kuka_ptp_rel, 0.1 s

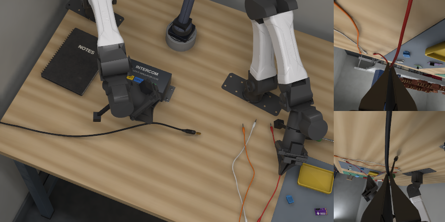R joints 43 39 56 69 49 -89, 372 96 129, -29 63 -72, -71 -65 -27, 4. L joints -51 -24 148 13 67 -18, 281 483 59, 70 23 -67, -37 93 -6, 3. Camera 971 420 1492, -42 -19 -89, -50 86 5

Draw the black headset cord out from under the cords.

R: PTP_REL {A1 -0.56, A2 0.07, A3 2.57, A4 -1.93, A5 1.25, A6 -1.98}
R: GRIP(2.2)
L: GRIP(0.9)
